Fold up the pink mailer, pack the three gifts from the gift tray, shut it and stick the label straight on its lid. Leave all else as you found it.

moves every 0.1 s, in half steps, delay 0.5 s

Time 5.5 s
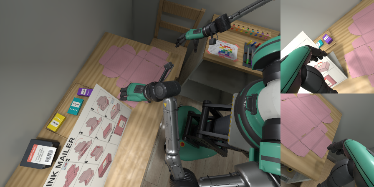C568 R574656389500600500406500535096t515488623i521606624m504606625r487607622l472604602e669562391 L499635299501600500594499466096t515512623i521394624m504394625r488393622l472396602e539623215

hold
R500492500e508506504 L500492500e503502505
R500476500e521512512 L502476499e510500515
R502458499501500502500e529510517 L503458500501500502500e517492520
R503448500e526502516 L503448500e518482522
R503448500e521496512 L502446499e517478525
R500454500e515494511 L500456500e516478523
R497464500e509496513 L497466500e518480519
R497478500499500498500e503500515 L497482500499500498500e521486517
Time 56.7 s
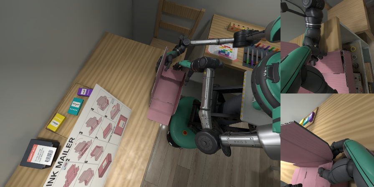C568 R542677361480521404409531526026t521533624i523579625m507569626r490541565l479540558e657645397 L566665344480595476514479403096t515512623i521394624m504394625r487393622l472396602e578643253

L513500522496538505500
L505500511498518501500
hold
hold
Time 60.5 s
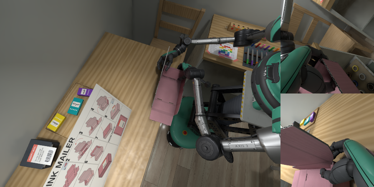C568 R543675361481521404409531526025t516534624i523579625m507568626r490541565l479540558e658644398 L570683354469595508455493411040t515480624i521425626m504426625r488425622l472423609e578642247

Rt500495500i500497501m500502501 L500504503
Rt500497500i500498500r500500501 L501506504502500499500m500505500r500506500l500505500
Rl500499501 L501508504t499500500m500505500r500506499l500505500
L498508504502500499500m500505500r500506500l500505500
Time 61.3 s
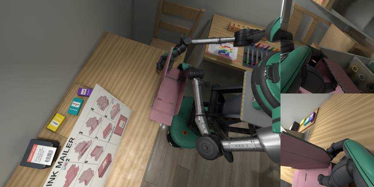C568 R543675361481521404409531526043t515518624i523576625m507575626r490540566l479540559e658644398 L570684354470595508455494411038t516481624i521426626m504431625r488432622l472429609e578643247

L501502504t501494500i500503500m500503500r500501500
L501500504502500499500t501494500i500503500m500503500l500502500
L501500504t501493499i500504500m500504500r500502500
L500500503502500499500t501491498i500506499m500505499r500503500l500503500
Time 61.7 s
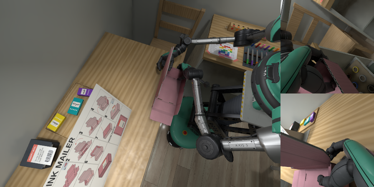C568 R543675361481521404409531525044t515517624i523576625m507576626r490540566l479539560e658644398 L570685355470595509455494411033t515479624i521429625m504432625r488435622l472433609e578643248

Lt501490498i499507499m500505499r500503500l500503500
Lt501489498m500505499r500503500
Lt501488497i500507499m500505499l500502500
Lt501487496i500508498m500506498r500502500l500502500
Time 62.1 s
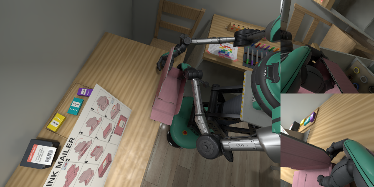C568 R543675361481521404409531525044t515517624i523576625m507576626r490540566l479539560e658644398 L570686356471595510455496411026t515475624i521432625m504435625r488436622l472434609e579643248

Lt502486496i500509498m500507498r500502500l500502500
Lt502485496
Lt502484496i500510498m501507498
Lt502482495i500510497m501508498r500502499l500501500
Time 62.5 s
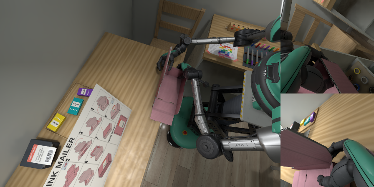C568 R543675361481521404409531525044t515517624i523576625m507576626r490540566l479539560e658644398 L570686356471595511455496411021t515472624i521434625m504437625r488439622l472437609e579643248

Lt502480494i499512496m501508497l500502500
Lt502479493i499512496m500509497r500503500
hold
Lt503478492i500513496m500509496r500503499
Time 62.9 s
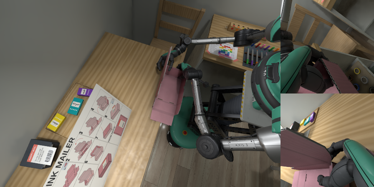C568 R543675361481521404409531525044t515517624i523576625m507576626r490540566l479539560e658644398 L570686356471595511455496411019t515471624i521435625m504438625r488440622l472439609e579643248

Lt503478492m500509496r500505498
Lt503477492i499513496l500501500
R500506500 L500504500t503477491i499513496m500509497
R500518500 L500510500t504476491i499514496m501509497l501502500
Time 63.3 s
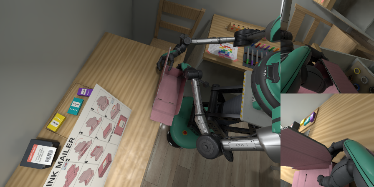C568 R543675361481521404409531525044t515517624i523576625m507576626r490540566l479539560e658644398 L570686356471595511455496411015t514469623i521437625m504440625r487442622l472441609e579643248

R500526500 L502514499t504475490i499514495m501509497
R502528499t497501500 L502518499t505473489i499514495m501509496
R502524499t493501500 L499522498
R502520496t490501499 Lt505470487i500515495m500508497r501503499
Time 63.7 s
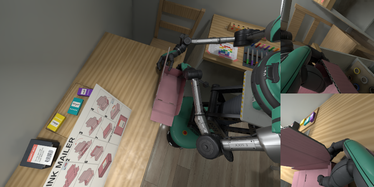C568 R543675361481521404409531525044t515517624i523576625m507576626r490540566l479539560e658644398 L570686356471595511455496411010t514466623i521440624m504443624r487445621l472442609e579643248

R502520496t488501499 L500524497t505469486i500515494
R503520498501500502500t486501499
R505520497t485500500 L500522497t506467484i499516493m501509496
R505520497t483500500
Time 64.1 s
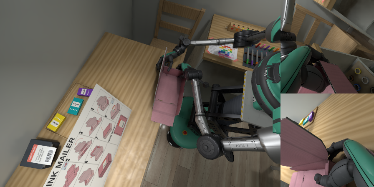C568 R543678361480521404409531526044t524517625i523576625m507576626r490540566l479539560e657645397 L570686357471595512455497411009t513467623i520441624m504444624r487446621l473443609e579643248

Rt482500499 Lt506466483i499517493r500503499
Rt480501499
Rt479502499 Lt506464482i499518492m501510495r500504498
Rt477503498
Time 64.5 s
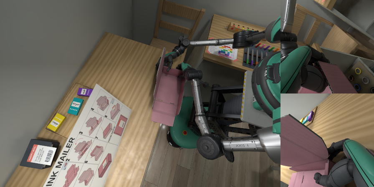C568 R542679362480521404409532526043t525518624i523576625m507576626r490540566l479539560e656645396 L570686357470595512455498411009t513466623i521441624m503444624r488446621l473443609e579643248

Rt476504498
R505512497t474505497 L499518498t503482493i499509497m500505498r501502499
R507498495t474506497 L498510497494502499500t500501500i500500501m499500500r500499500
R506490498 L498506497i500499500m500499500r500499500l500499500
R506486498499500506500t481504497 L498502497t500502500i501499500m500499500r500498500l500498500
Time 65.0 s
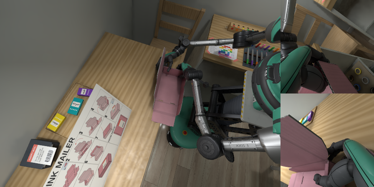C568 R542679361480522404409532526046t524515625i523576625m507576626r490540566l479539560e656645396 L570686356471595512455497411008t514466623i521441624m504444624r487446621l473443609e579644248

R506490498t486502497 Li500499499m501499500r500498500l500497500
R504498499t492500498 L499500498499500498500t500501500m500499500
hold
Rt497497500
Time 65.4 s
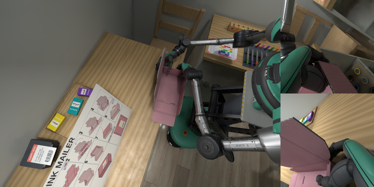C568 R542677361480522404409532526044t515517625i523576625m507576626r490540566l479539560e657645397 L571686356471595511454497411010t514466623i521440625m503443625r487446621l473443609e579643248

Rt499497500 Li500501501
Rt501496500 Li500502500
Rt504496501 Li500503500
Rt506496501
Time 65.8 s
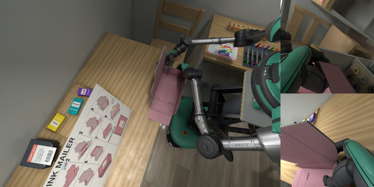C568 R543674361480521404408531526039t503522623i523576625m507576626r490540566l479539560e658645398 L571686356471595510454496411014t514469623i521438624m504441625r487443621l473441609e579643248

Rt507497501
Rt507499501
Rt505501500 Lt501502501i500498500m500503500r500502501l500503500
Li500497501m500504500r500504501l500505500
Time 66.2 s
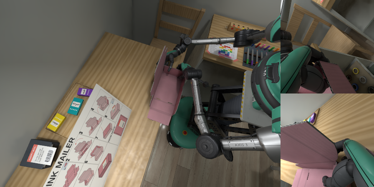C568 R543675361480521404408530526041t504520623i523576625m507576626r490540566l479539560e658645398 L570686356472595510454496411015t514469623i521438625m504440625r487443621l473440609e578643248

Lm500504500r500505500
Lm501505500r500505500l500504500
Lm501505500r500502499
Lt501497500i500501500m501500500r500499500l500499500
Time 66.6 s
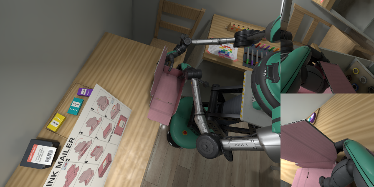C568 R543675361480521404408530526045t512516624i523576625m507576626r490540566l479539560e658645397 L570686356472595510454496411014t514469623i521440625m504440625r487443621l473440609e578643248

Lt502480494i499510497m500503498
Lt504465485i499518493m500507495
Lt505459479i499521491m500512493r501502499
Lt505465482m501513493
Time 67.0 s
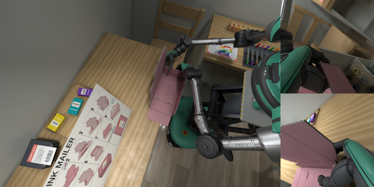C568 R543675361480521404408530526044t514517624i523576625m507576626r490540566l479539560e658645397 L570686356472595510454496411016t514472624i521436626m504444625r487447622l473445609e578643248

Lt504468484i499519492m501514493r501506497l500501500
Lm502515493
Lt504468483
Lt503467482r501503499l500501500
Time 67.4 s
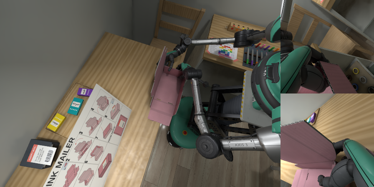C568 R543675361480521404408530526044t514517624i523576625m507576626r490540566l479539560e658645397 L570686356472595510454496411007t515466623i521442624m504444625r487446622l473445609e578643248

hold
hold
hold
hold
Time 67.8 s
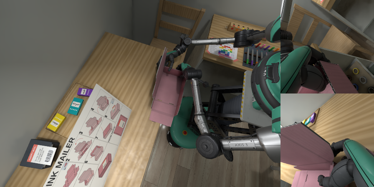C568 R543675361480521404408530526044t514517624i523576625m507576626r490540566l479539560e658645397 L570686356472595510454496411003t516463623i523443624m504446625r488448621l473445609e578643248

Lt501466482m496515492
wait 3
R500506500 L500502500
R500518500 L500508500
R500526500 L500514500
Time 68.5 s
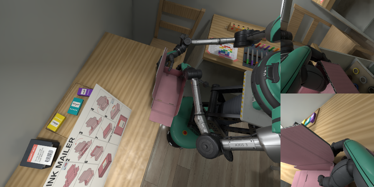C568 R543675361480521404408530526044t514517624i523576625m507576626r490540566l479539560e658645397 L570686356472595510454496411003t518463623i524444624m508447625r488449621l473446609e578643248

R500528500 L500520500
R500528500t496501500 L499524498
R500526497t492503500 L499528498t503464480i496516492m498510494r500503499
R500524497
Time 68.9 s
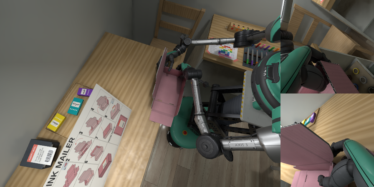C568 R543676361480521404408530526044t515517624i523576625m507576626r490540566l479539560e658645397 L570686356472595510454496411003t517463623i524444624m506447625r488449621l473446609e578643248

R500524497t485506500 L497530500
R500524500t482507500 L496528498
R501524502t480508500
Rt478510499
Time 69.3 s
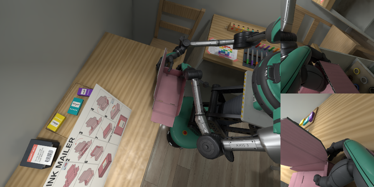C568 R543679361480521404408530526048t525513624i523576625m507576626r490540566l479539560e657646395 L571686356471595511454496411003t517463623i523444624m506447625r488450621l473446609e579643248

R503524500t476512498
Rt475513498
Rt473514497
Rt473515497
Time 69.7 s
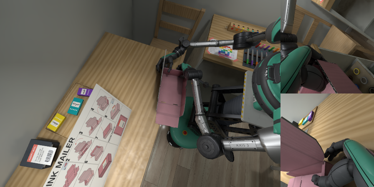C568 R542680361480521404409531526049t528512625i523576625m507576626r490540566l479539560e656646395 L571687356471595511454496411002t515461622i518442624m502446624r488450621l473446609e579643249

Rt473515497
Rt473515496
Rt473516496
Rt473516496
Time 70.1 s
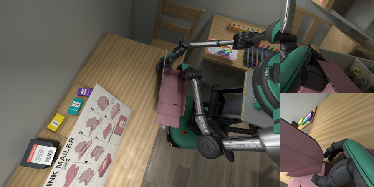C568 R543680361480521404409531526049t528512625i523576625m507576626r490540566l479539560e656646395 L571687356471595511454496411002t515461622i517442624m502446624r488450621l473446609e579643249

Rt473516496
Rt475516497
Rt474516496
Rt474517496
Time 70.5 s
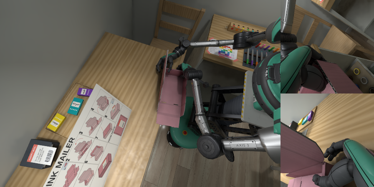C568 R543680361480521404409532526047t526514624i523576625m507576626r490540566l479539560e656646395 L571687356471595511454496411002t515461622i517442624m502446624r488449621l473446609e579643249

Rt473517496
hold
Rt473517496
hold
hold
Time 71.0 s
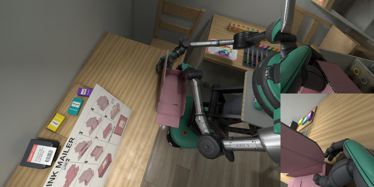C568 R543680361480521404409532526046t525515624i523576625m507576626r490540566l479539560e656646395 L571687356471595511454496411002t515461622i517442624m502446624r488449621l473446609e579643249

Rt473517495
hold
Rt473518495
hold
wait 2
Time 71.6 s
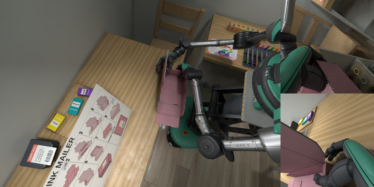C568 R543679360480521404409532526045t525516624i523576625m507576626r490540566l479539560e656646395 L571687356471595511454496411002t515461622i517442624m502446624r488449621l473446609e579643249

hold
Rt473517495
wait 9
Rt473517496
hold
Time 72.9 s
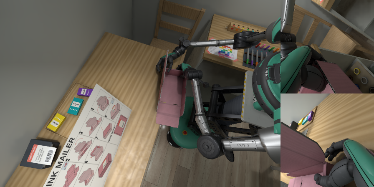C568 R543679360480521404409532526045t524516624i523576625m507576626r490540566l479539560e656646396 L571687356471595511454496411002t515461622i517442624m502446624r488449621l473446609e579643249

hold
R502522503 L496520498
R502506503 L496506498
R499504506501502504500 L495500496497502500500
R497510510501506504500t477515494 L492500496499506498500
R496514515501510504500 L488500496500510500500
R496516518501512504500t482514495 L486502498500512500500
R494518519500512503500t484513495 L483502500500512500500t504468482i502520491m503512494
R491520519500512503500t486513495 L483502500500512500500
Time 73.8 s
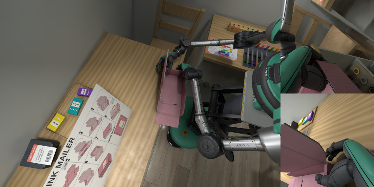C568 R543678360480521404409532526043t519518625i523576625m507576626r490540566l479539560e657646396 L571687356471595511454496411002t515461622i517442624m502446624r488449621l473446609e579643249

R493520515501508502500t486513496 L483504500500508500500
Rt487513496
Lt503470484i504521491m502514493r501505498
Rt488514496
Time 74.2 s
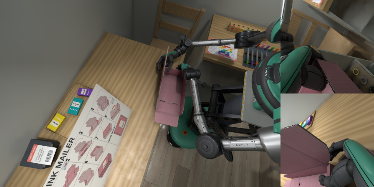C568 R542677362473521406411531532042t512519624i523576625m507576626r490540566l479539560e659646396 L570686356472595512448495415002t516460622i518441624m502445625r488449621l473446609e577642249

Rt488514497 L491504501t502471485
Rt489514497 L494504499t500485494i500510497m498507497r500502499
R497516507 L498504497497500500500t499500500i498500500m498501500r500499500
Rt489514497 L498504497496500498500t499501500i498499500m499499500r500499500l500499500
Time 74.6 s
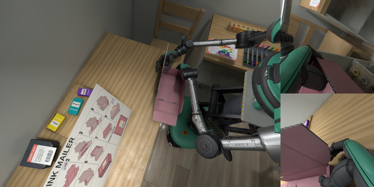C568 R541677364468521408413531538044t512517624i523576625m507576626r490540566l479539560e660646396 L569686356473595513442495419002t516460621i516441624m503445626r488448622l473446609e575641249

Lt500502499i499499499m500499499r500498500l500498500
Rt489515497 Lt500502500i499499499m500498499r500498499l500497500
Rt490515497 Lt500504500i499498499m500497499r500497499l500496500
Lt499513502i500490500m500489499r500489500l500489500
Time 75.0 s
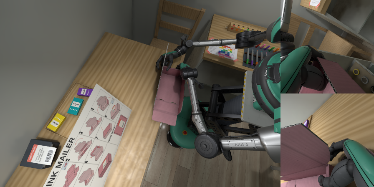C568 R541677364468521408413531538044t514517624i523576625m507576626r490540566l479539560e660646396 L568686356473595513442495418002t518460622i519440625m506444626r488449622l473446609e575641249

Lt499519503i502487500r500484500l500485500
Lt499520503i502492501m500491500
Rt490515497 L494506499t500519503i501499501l500493500
Lt501516502i502503500l500497500
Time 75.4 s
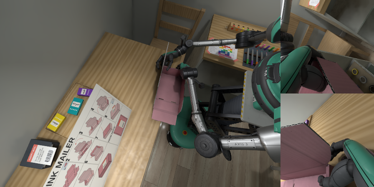C568 R541677364468521408413532537044t514517624i523576625m507576626r490540566l479539560e660646396 L569686355473596512442494419006t516461621i517438625m504442626r488446622l473444609e575641250

Rt491515497 Lt501514502i502503500
Lt502511502i502502500
hold
Rt490515497 Lt503507501
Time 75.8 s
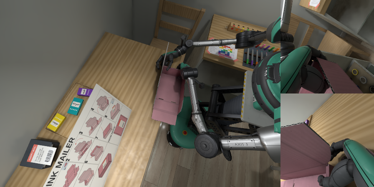C568 R541677364468521408413531537044t514517624i523576625m507576626r490540566l479539560e660646396 L569686355473596512442494419028t514472623i518426625m504431625r488431621l472430609e575641249

Lt504505501
Lt504503501
Lt505501501
Lt505500500
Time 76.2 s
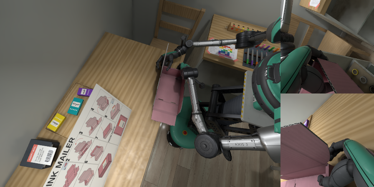C568 R541677364468521408413531537044t515517624i523576625m507576626r490540566l479539560e660646396 L569685355473596512442494419036t513481624i521429625m504430625r488429621l472427609e575641249

Lt505499500
R493512505 Lt505498500
R493512500 Lt505497500
R490512497 Lt505496500
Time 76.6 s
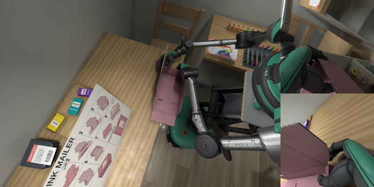C568 R541677364468521408413531538043t516518624i523576625m507576626r490540566l479539560e660646396 L569685355473596512442494418038t513483625i521430625m504430625r488429621l472427609e575640249

R490512497 Lt505495500
R493512500 Lt504495500
hold
Rt490514498 Lt502496499
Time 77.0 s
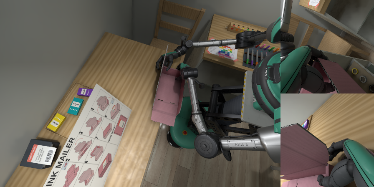C568 R541677363468521408413531538044t516517624i523576625m507576626r490540566l479539560e660646396 L568686355473595512442493418037t514482625i521430625m504430625r488429621l472427609e575640249

Lt502496499
Rt490513498 Lt501496499
R497514502 L497484502
Rt490513497 L494458499497500500500t500497500
L492436499t498500500
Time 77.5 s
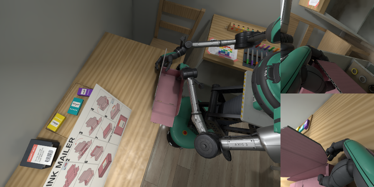C568 R540677362468521408413531538042t516519624i523576625m507576626r490540566l479539560e659646396 L568686355473596512442494419034t517479625i521430625m504430625r488429621l472427609e575641249

L492428499t498502500
Rt490512497 L488424486499490496500t498502500
L482422468500478493500
L474444443502460489500
L466476421506442484500
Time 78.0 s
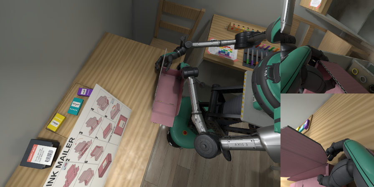C568 R540677362468521408413531537043t516518625i523576625m507576626r490540566l479539560e659646396 L568682355473596511442493419030t517475624i521430625m504430625r488429621l472427609e574640249

L460498409506430481500
Rt489511497 L457504405505428479500
L457504405505428479500
Rt489510498 L458502407505426479500
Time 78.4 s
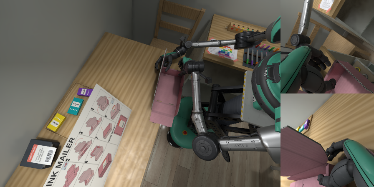C568 R539677362468521408413531537042t516519624i523576625m507576626r490540566l479539560e659646396 L566666351474596509449494414032t515476624i521430625m504430625r488429621l472427609e570636247

L458502407503426480500
L457504405503428480500
L456504404503428480500
L458504402505428479500
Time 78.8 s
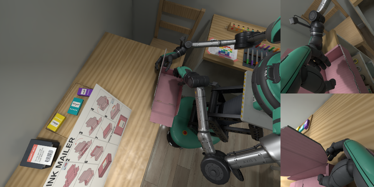C568 R540677362468521408413531537042t516519624i523576625m507576626r490540566l479539560e659646396 L559662332484599503493502400032t515476624i521430625m504430625r488429621l472427609e577636228

L458506402506426481500e545466446
L457512405504428482500
Rt489511498 L456542424503440483500
Rt489510498 L457578450501458487500
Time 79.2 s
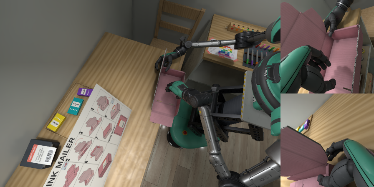C568 R539677362468521408413531537043t516518624i523576625m507576626r490540566l479539560e659646396 L551663312498600502546503411032t515476624i521430625m504430625r488429621l472427609e586631210

L464594477500478493500
L473588497499492498500
L485572503
L492552503
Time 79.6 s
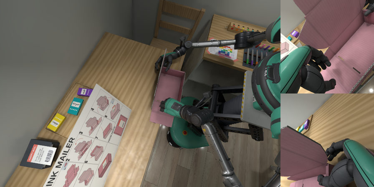C568 R539677362468521408413531537043t516518624i523576625m507576626r490540566l479539560e659646396 L543663292509599509584497446032t515476624i521430625m504430625r488429621l472427609e595624198

L497530502
hold
Lm499497502
Lm499496502r499498501
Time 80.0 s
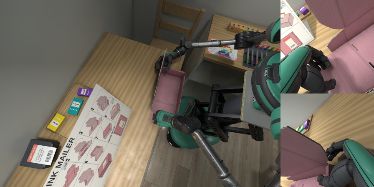C568 R539677362468521408413531537043t516518625i523576625m507576626r490540566l479539560e659646396 L536680285513599512593492464032t515476624i521430625m504430625r488429621l472427609e600628199

L502514499m499495503
Rt489509497 L496514501499502496500
L484514502499504496500m500494503r500498502
L475514503499508496500m500493504r500496502
